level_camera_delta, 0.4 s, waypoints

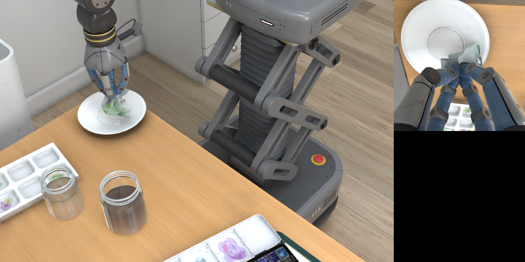R -201 681 809, 0 100 -1, 4 -1 -100, 0, tips 0 -8 124, 8 0 124, 0 6 125, -6 0 126. Camera 774, -3 71 71, 100 4 0

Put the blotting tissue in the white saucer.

R487558511500500501499t500528479i464500469m500464464r540500464
